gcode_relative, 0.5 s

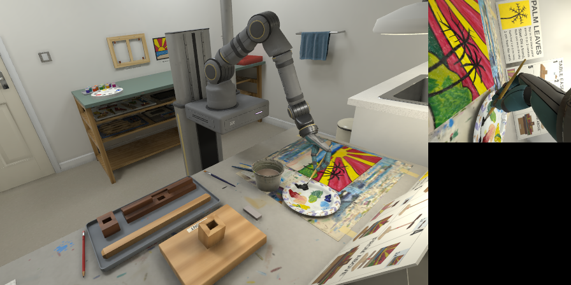R 511 54 58, 12 -45 -89, 96 27 -1, 0, tips 13 35 105, 17 45 105, 3 46 106. Base. Camera 895 -626 551, -74 50 -45, 59 80 -10

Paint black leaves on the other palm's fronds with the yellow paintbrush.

G91 G1 X2.8 Y22.4 Z21.9 A-0.1 B-0.5 C2.0 S0.0
